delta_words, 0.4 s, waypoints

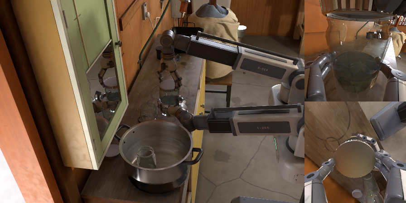R 26 837 1353, -1 100 0, 71 0 -70, 91, tips 0 -56 146, 12 51 146, -12 52 146. L 23 935 1352, -33 11 94, 94 -1 33, 94, tips 0 57 146, 12 -54 147, -12 -54 147. Camera 1013, -4 57 82, 100 7 0

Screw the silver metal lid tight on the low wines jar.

R down 4 tipaway 0 close 15t500540495i500468497m500468497 L near 1 tipaway 0 close 14t500466498i500532497m500533497
